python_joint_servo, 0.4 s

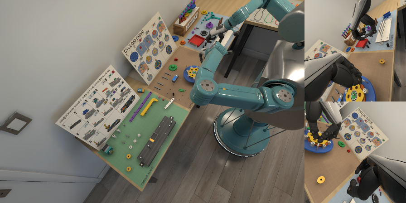R joints 103 50 -83 128 62 -78 64, 492 -142 125, 0 0 -100, 96 29 0, 10, tips 17 29 106, 17 65 108, 6 44 74. L joints 118 33 -101 122 68 -58 61, 476 31 122, -1 -2 -100, -80 60 0, 2, tips 14 -36 125, 23 -50 126, 6 -55 126. Torso joints 211. Base. Camera 283 739 916, 36 -33 -87, -83 -55 -13
right.servo_j([1.791, 0.868, -1.452, 2.235, 1.075, -1.358, 1.109])
right.gripper.move(0.010)
right.move_thumb(0.017, 0.029, 0.106)
right.move_index(0.017, 0.065, 0.108)
right.move_middle(0.006, 0.044, 0.074)
left.servo_j([2.059, 0.583, -1.767, 2.121, 1.189, -1.018, 1.067])
left.gripper.move(0.002)
left.move_thumb(0.014, -0.036, 0.125)
left.move_index(0.023, -0.050, 0.126)
left.move_middle(0.006, -0.055, 0.126)
torso.move(0.211)
base.move(0.000, 0.000, 0.000)

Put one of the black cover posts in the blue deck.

right.servo_j([1.792, 0.865, -1.452, 2.235, 1.075, -1.361, 1.111])
right.move_index(0.018, 0.065, 0.108)
left.servo_j([2.080, 0.476, -1.766, 1.951, 1.430, -1.106, 0.908])
left.gripper.move(0.000)
left.move_thumb(0.015, -0.044, 0.123)
left.move_index(0.024, -0.051, 0.125)
left.move_middle(0.006, -0.051, 0.124)
